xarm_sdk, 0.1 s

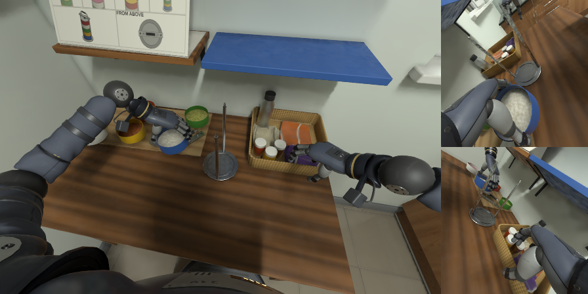R 427 -196 148, 18 17 -97, 72 65 24, 59, tips 15 10 125, 24 84 126, 7 84 126, -10 40 66, -21 39 60. L 504 241 116, 1 0 -100, -26 97 0, 96, tips 15 15 121, 21 -107 122, 4 -106 126, -13 -103 122, -28 -107 100. Base. Head 8 52. Camera 125 11 597, 61 9 -79, 14 -99 0
right.set_servo_cartesian([427.0, -195.6, 147.6, 166.0, -0.3, 132.2])
right.set_gripper_position(524)
right.move_thumb(14.7, 9.7, 124.9)
right.move_index(23.9, 83.7, 125.8)
right.move_middle(6.7, 83.9, 125.6)
right.move_ring(-9.7, 40.4, 66.4)
right.move_little(-20.9, 39.1, 59.6)
left.set_servo_cartesian([503.8, 241.3, 115.7, -179.9, 0.4, -165.1])
left.set_gripper_position(850)
left.move_thumb(15.1, 14.6, 120.9)
left.move_index(21.3, -106.5, 122.2)
left.move_middle(4.2, -106.4, 125.6)
left.move_ring(-12.8, -103.3, 122.4)
left.move_little(-28.2, -106.6, 100.4)
base.move(0.0, 0.0, 0.0)
head.move(8.0, 52.0)

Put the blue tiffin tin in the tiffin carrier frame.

right.set_servo_cartesian([426.8, -195.8, 147.6, 166.0, -0.3, 132.2])
right.move_thumb(14.8, 9.7, 124.9)
right.move_index(23.9, 83.8, 125.7)
right.move_middle(6.6, 83.8, 125.6)
right.move_ring(-9.8, 40.2, 66.6)
right.move_little(-21.3, 39.6, 58.7)
left.set_servo_cartesian([499.5, 221.5, 115.6, -179.9, -0.1, -170.6])
left.set_gripper_position(807)
left.move_thumb(11.5, -0.3, 123.9)
left.move_index(20.8, -100.7, 124.0)
left.move_middle(5.1, -89.6, 126.5)
left.move_ring(-11.8, -95.9, 124.1)
left.move_little(-28.1, -106.7, 100.3)
head.move(8.2, 52.0)
